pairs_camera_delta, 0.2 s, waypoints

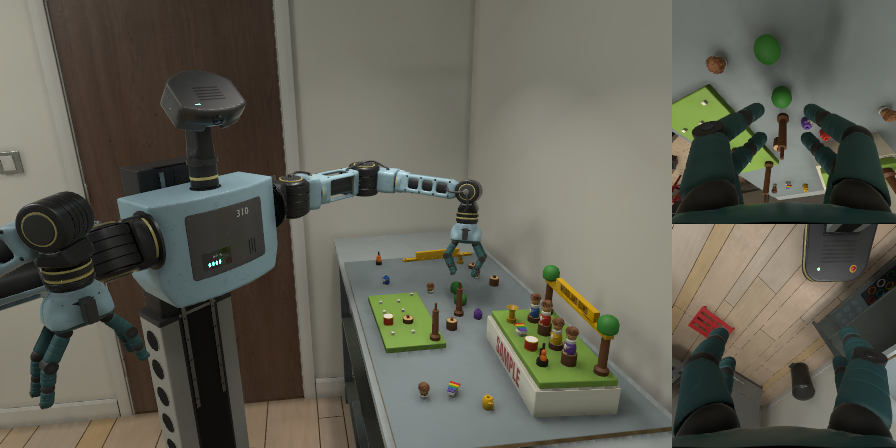R -348 207 660, 4 95 31, 65 -26 71, 112, tips 19 -66 131, 19 66 131, -19 66 131, -19 -66 131. L 360 129 1304, -3 99 13, 94 7 -34, 40, tips 18 28 131, 19 -28 131, -19 -28 131, -19 28 131. Base. Camera 652, -5 -95 -30

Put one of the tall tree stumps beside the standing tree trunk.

R: thumb thumb_x=+0 thumb_y=+0 thumb_z=+0 index index_x=+0 index_y=+0 index_z=+0 middle middle_x=+0 middle_y=+0 middle_z=+0 ring ring_x=+0 ring_y=+0 ring_z=+0 | L: position x=+39 y=+2 z=+25 rotation rx=-2.8 ry=-29.7 rz=-10.2 grip=-1 thumb thumb_x=+0 thumb_y=+0 thumb_z=+0 index index_x=+0 index_y=+0 index_z=+0 middle middle_x=+0 middle_y=+1 middle_z=+0 ring ring_x=+0 ring_y=+0 ring_z=+0 | base forward=+0 left=+0 turn_left=+0.0
